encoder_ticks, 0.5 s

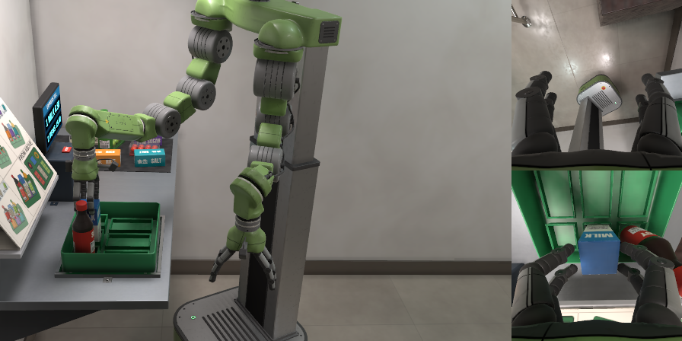R joints -23 23 36 52 124 142 82, 569 7 140, 0 0 -100, 42 91 0, 65, tips 18 -40 146, 18 41 146, -18 41 146, -18 -40 146. L joints 50 -27 78 60 123 144 -145, 323 488 125, 0 0 -100, 79 -62 0, 126, tips 18 74 147, 18 -74 147, -18 -74 147, -18 74 147. Torso joints 749. Base. Camera 938 1430 968, -50 -75 -44, -85 52 8
1791,2306,2460,2636,3464,3668,2979,65,18,-40,146,18,41,146,-18,41,146,-18,-40,146,2619,1744,2931,2730,3449,3684,397,126,18,74,147,18,-74,147,-18,-74,147,-18,74,147,749,0,0,2048

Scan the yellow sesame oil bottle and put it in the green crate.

1883,2084,2816,2568,3313,3848,2571,56,18,-34,146,18,32,146,-18,32,146,-18,-31,146,2619,1745,2931,2730,3449,3684,398,126,18,74,147,18,-74,147,-18,-74,147,-18,74,147,749,0,0,2048
